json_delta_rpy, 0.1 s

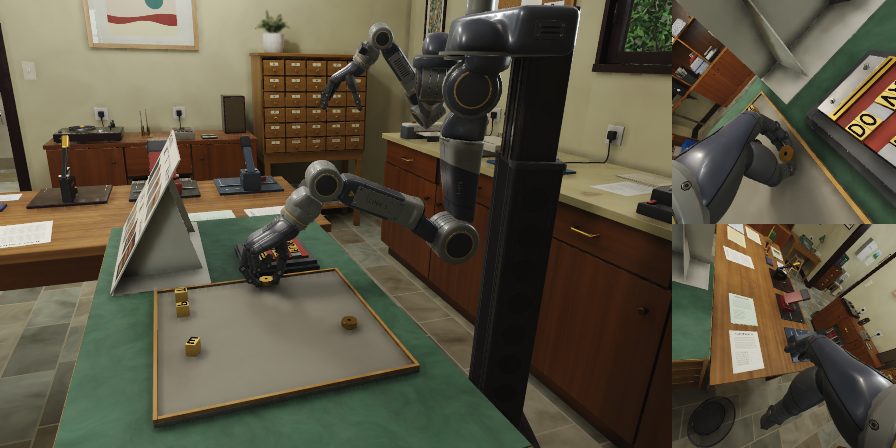R 340 -401 312, 0 0 -100, 97 -26 0, 96, tips 15 -12 123, 21 106 124, 4 106 125, -13 107 122, -28 104 102. L 467 267 25, 0 0 -100, -99 -15 0, 20, tips 15 -29 124, 24 -63 125, 6 -64 125, -10 -40 63, -21 -40 57. Base. Camera 297 1156 446, 3 -95 -32, -100 -4 2

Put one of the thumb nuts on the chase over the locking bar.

{"left": {"position": {"x": -0.7, "y": -0.3, "z": 10.4}, "grip": 0.05}}
